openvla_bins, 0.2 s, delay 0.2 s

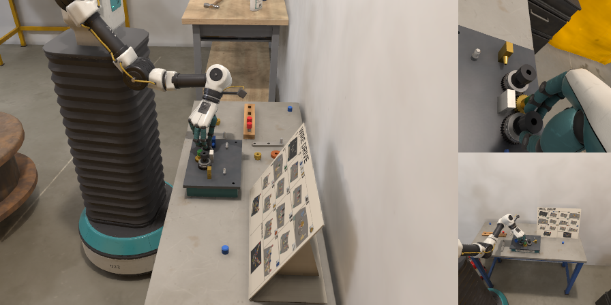R -77 -36 1441, -1 82 57, -51 49 -71, 21, tips 15 28 124, 24 64 125, 6 64 125, -10 43 56, -22 42 51. Base. Camera 1696, 0 -82 -57

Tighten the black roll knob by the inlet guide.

128 128 128 128 116 120 70 127 123 129 128 132 129 128 132 128 128 128 128 128 128 128 128 128 128
